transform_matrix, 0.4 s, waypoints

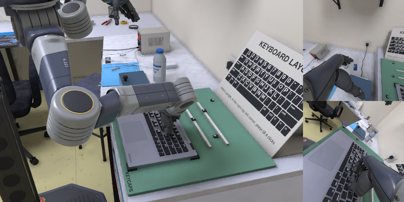R 404 -313 33, 2 0 -100, 25 97 0, 4, tips 18 33 107, 19 59 108, 7 45 64, -10 42 58, -22 41 52. L 452 137 283, 16 -48 -86, -91 -41 6, 96, tips 15 12 123, 21 -106 124, 4 -106 125, -13 -107 122, -28 -104 102. Base. Camera 46 -962 607, 36 77 -53, 90 -43 0
right matrix: -0.967 0.254 0.022 0.404 0.254 0.967 -0.004 -0.313 -0.022 0.002 -1.000 0.033; gripper: 0.004; thumb: 0.018 0.033 0.107; index: 0.019 0.059 0.108; middle: 0.007 0.045 0.064; ring: -0.010 0.042 0.058; little: -0.022 0.041 0.052
left matrix: 0.379 -0.911 0.161 0.452 -0.777 -0.408 -0.479 0.137 0.502 0.056 -0.863 0.283; gripper: 0.096; thumb: 0.015 0.012 0.123; index: 0.021 -0.106 0.124; middle: 0.004 -0.106 0.125; ring: -0.013 -0.107 0.122; little: -0.028 -0.104 0.102
base: 0.000 0.000 0.000

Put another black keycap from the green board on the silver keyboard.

right matrix: -0.973 0.233 0.000 0.403 0.233 0.973 -0.001 -0.312 -0.001 -0.001 -1.000 0.029; gripper: 0.001; thumb: 0.018 0.036 0.104; index: 0.019 0.054 0.106; middle: 0.007 0.044 0.065; little: -0.021 0.041 0.052
left matrix: 0.380 -0.911 0.161 0.452 -0.777 -0.408 -0.479 0.137 0.502 0.057 -0.863 0.283
